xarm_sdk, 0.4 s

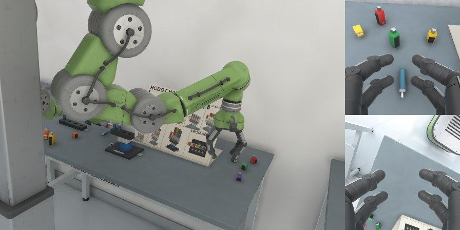R 405 -374 990, 0 0 -100, -51 86 0, 48, tips 19 -32 146, 18 32 147, -18 32 147, -18 -32 146. L 620 332 833, 82 8 -57, 10 -100 0, 25, tips 18 21 147, 18 -21 147, -18 -21 147, -18 21 146. Base. Camera -464 -655 1442, 82 45 -35, 51 -85 9
right.set_servo_cartesian([405.5, -374.1, 990.4, -179.9, -0.3, -149.3])
right.set_gripper_position(323)
right.move_thumb(18.8, -31.9, 146.3)
right.move_index(18.4, 32.0, 146.9)
right.move_middle(-18.4, 31.9, 146.7)
right.move_ring(-18.4, -31.5, 146.4)
left.set_servo_cartesian([619.9, 332.4, 832.5, -179.7, -55.2, 5.4])
left.set_gripper_position(171)
left.move_thumb(18.4, 20.6, 146.9)
left.move_index(18.4, -20.8, 146.5)
left.move_middle(-18.4, -21.0, 146.7)
left.move_ring(-18.4, 21.1, 146.4)
base.move(0.0, 0.0, 0.0)

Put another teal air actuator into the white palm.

right.set_servo_cartesian([405.4, -374.1, 990.5, -179.9, -0.3, -149.3])
right.set_gripper_position(321)
right.move_thumb(18.0, -31.4, 146.8)
right.move_index(18.4, 32.0, 147.0)
right.move_middle(-18.4, 31.8, 146.8)
right.move_ring(-18.4, -30.9, 146.2)
left.set_servo_cartesian([618.3, 331.3, 802.1, -179.7, -55.2, 5.5])
left.set_gripper_position(174)
left.move_index(18.4, -20.4, 146.7)
left.move_ring(-18.4, 21.4, 146.6)
base.move(-0.1, -0.1, 0.0)
